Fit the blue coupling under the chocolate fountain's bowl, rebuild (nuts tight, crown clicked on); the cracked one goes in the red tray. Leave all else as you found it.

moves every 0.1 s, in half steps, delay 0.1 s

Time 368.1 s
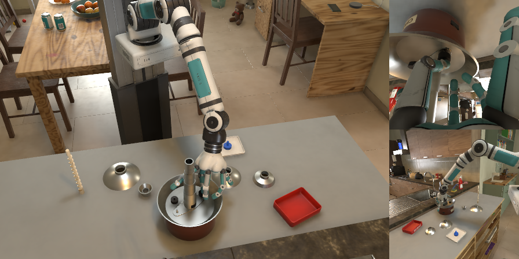C541 R511737440489587451542460419035t500475646i612463630m515520646r485521646l387464629e482615538

R473508516
R466504497
R473502482t500488505
R490502471
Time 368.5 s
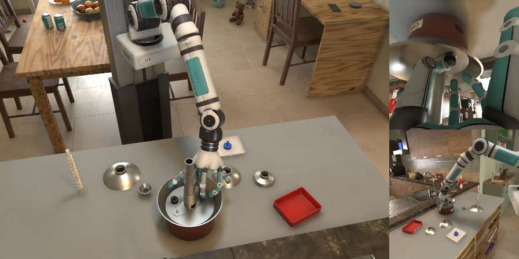C541 R508737442490586451542459419033t500477645i612463630m515520646r485521646l387464629e481612539

R508504475t500489504
R523510486t500492503
R526514502t500495502
R521516520t500497502
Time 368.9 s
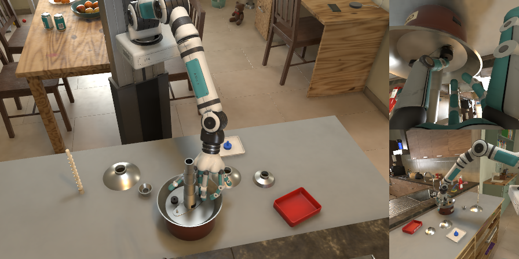C541 R509736438489587452542460419038t500470648i612463630m515520646r485521646l387464629e481615537

R506516527t500497502
R488512527
R473506516t500492503
R466504497
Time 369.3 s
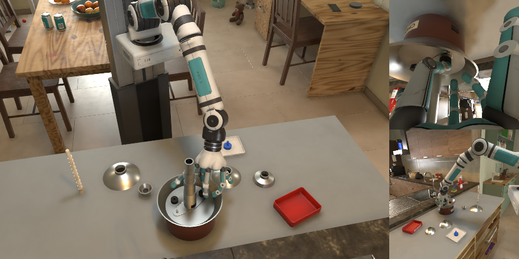C541 R510737442490586451542459419032t500478645i612463630m515520646r485521646l387464629e482613539

R474502480t500489504
R490502471t500489504
R508506475
R521510484
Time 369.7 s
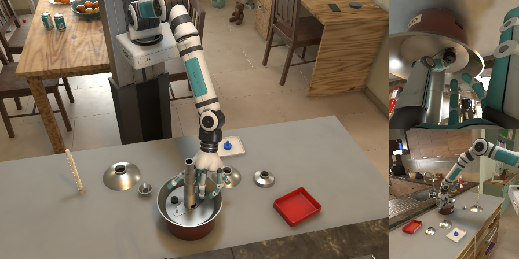C541 R508736439490587451542459419037t500471647i612463630m515520646r485521646l387464629e480613538

R524514498t500497502
R523518516t500499501
R510516527t500499501
R494512528t500497501
